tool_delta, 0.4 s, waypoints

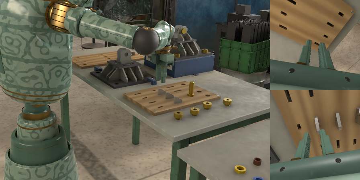R 124 472 1405, -1 100 1, 55 1 -83, 23. L -267 391 1950, -1 100 1, -66 0 -75, 18. Base. Camera 1376, 1 35 94, 100 -2 0

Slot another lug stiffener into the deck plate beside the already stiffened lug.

R500507553499500502500 L500500500 B500500500
